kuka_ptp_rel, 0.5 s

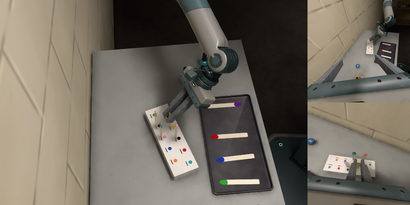R joints 68 73 -103 139 -161 78 102, 498 -407 116, 59 -22 -78, -35 -94 0, 15. L joints 69 21 -43 81 -82 85 -45, 688 -9 375, -5 -79 -62, -99 10 -5, 128. Torso joints 829. Camera 912 35 1144, -34 -42 -84, -74 67 -4

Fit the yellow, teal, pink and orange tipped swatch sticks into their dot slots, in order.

R: PTP_REL {A1 0.01, A2 0.03, A3 0.02, A4 -0.13, A5 0.12, A6 -0.16, A7 -0.08}
R: GRIP(30.0)
